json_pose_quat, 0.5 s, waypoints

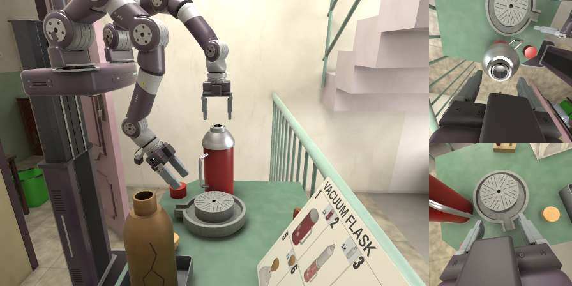R 365 -236 142, 60 -9 -79, -15 -99 0, 76. L 486 -70 311, 0 0 -100, -100 3 0, 78. Base. Camera 520 -1014 539, -5 94 -33, 100 4 -2
{"right": {"position": [0.365, -0.236, 0.142], "rotation": [0.023, 0.944, -0.071, 0.322], "gripper": 0.076}, "left": {"position": [0.486, -0.070, 0.311], "rotation": [0.000, -0.698, 0.716, 0.003], "gripper": 0.078}, "base": [0.000, 0.000, 0.000]}

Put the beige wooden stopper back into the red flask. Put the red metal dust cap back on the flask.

{"right": {"position": [0.359, -0.340, 0.102], "rotation": [0.029, 0.965, -0.233, 0.120]}, "left": {"position": [0.352, -0.094, 0.296], "rotation": [0.001, -0.773, 0.635, 0.003], "gripper": 0.091}}
